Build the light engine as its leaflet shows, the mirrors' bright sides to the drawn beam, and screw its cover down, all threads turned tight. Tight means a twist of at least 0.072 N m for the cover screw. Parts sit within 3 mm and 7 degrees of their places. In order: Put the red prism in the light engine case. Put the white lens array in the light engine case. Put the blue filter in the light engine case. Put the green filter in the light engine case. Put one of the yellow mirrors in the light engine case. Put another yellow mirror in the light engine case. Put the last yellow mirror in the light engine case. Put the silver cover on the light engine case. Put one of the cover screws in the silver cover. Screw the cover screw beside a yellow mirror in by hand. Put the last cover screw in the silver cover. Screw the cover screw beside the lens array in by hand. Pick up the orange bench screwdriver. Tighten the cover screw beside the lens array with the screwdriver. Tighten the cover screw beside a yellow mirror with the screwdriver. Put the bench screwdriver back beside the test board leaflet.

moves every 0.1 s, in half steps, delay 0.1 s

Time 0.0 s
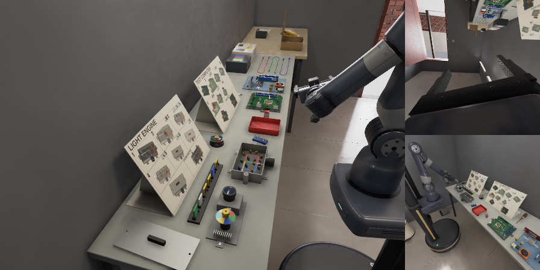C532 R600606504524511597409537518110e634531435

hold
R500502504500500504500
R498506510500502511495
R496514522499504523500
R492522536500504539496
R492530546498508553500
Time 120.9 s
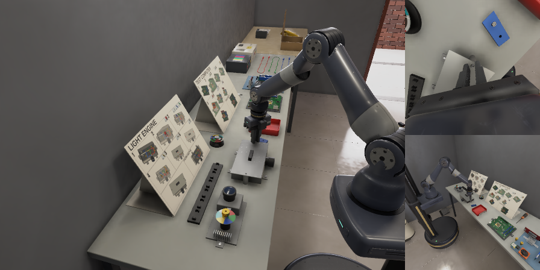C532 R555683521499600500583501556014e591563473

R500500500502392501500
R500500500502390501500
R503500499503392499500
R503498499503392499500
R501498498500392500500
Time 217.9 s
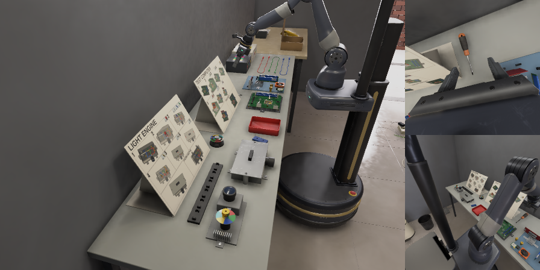C532 R547649686464593512532500595071e632544656

done
